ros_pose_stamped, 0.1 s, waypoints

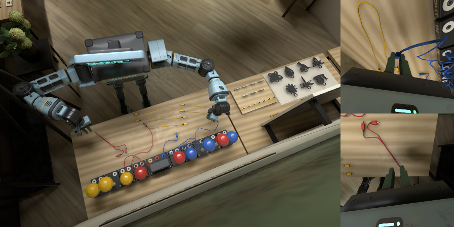R 421 -302 1002, 18 6 -98, 30 -95 -1, 16. L 478 536 903, -11 -18 -98, 83 -55 1, 13. Base. Camera 848 85 2208, -33 13 -94, 24 97 5
right_pose: {position: {x: 0.4206, y: -0.3018, z: 1.0024}, orientation: {x: -0.984, y: -0.149, z: -0.092, w: 0.017}}
right_gripper: {position: 0.0158}
left_pose: {position: {x: 0.4784, y: 0.5362, z: 0.9029}, orientation: {x: 0.876, y: 0.471, z: -0.092, w: 0.054}}
left_gripper: {position: 0.0129}
base: {forward: 0.0000, left: 0.0000, turn_left: 0.000}

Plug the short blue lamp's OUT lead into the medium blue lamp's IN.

right_pose: {position: {x: 0.4201, y: -0.3016, z: 1.0025}, orientation: {x: -0.984, y: -0.149, z: -0.094, w: 0.015}}
left_pose: {position: {x: 0.4995, y: 0.5809, z: 0.9116}, orientation: {x: 0.937, y: 0.345, z: 0.055, w: -0.015}}
left_gripper: {position: 0.0000}
base: {forward: -0.0003, left: 0.0005, turn_left: 0.000}
